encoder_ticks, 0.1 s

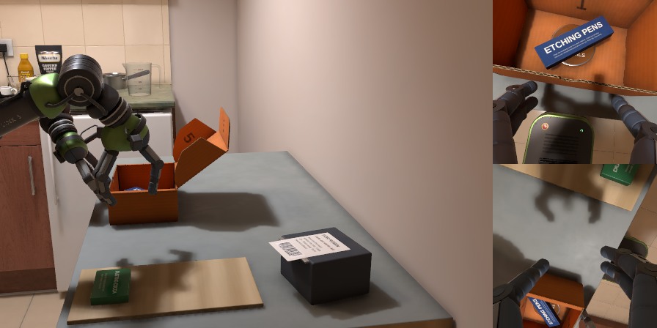R joints 6 -9 124 19 -78 153, 457 -225 117, 4 1 -100, -92 -40 -3, 69, tips 0 -44 146, 12 42 147, -12 43 147. L joints -39 -23 120 18 -49 116, 375 3 54, 50 -1 -87, 6 -100 5, 100, tips 0 59 145, 12 -58 146, -12 -58 147. Torso joints 658. Base. Camera 522 -1218 444, 15 95 -27, 99 -16 0
2119,1948,3465,2268,1160,3785,69,0,-44,146,12,42,147,-12,43,147,1601,1782,3416,2255,1490,3371,100,0,59,145,12,-58,146,-12,-58,147,658,0,0,2048

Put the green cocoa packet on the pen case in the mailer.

2270,1951,3452,2283,1147,3757,70,0,-44,145,12,43,147,-12,43,147,1601,1782,3416,2254,1490,3372,100,0,60,145,12,-58,146,-12,-58,147,658,0,0,2048
